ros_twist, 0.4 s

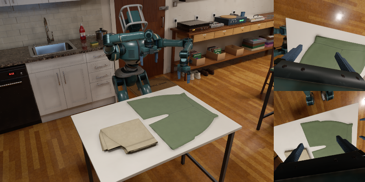R 475 -77 1133, 0 0 -100, 0 100 0, 110. L 534 208 948, 8 1 -100, 100 0 8, 110. Base. Camera 1829 -826 1722, -80 38 -47, 44 90 -3

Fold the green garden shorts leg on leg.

right_twist: {linear: {x: -0.003, y: -0.007, z: 0.000}, angular: {x: 0.00, y: 0.00, z: -0.20}}
right_gripper: {position: 0.110}
left_twist: {linear: {x: 0.000, y: 0.000, z: 0.000}, angular: {x: 0.00, y: 0.00, z: 0.00}}
left_gripper: {position: 0.110}
cmd_vel: {linear: {x: 0.000, y: 0.000}, angular: {z: 0.000}}
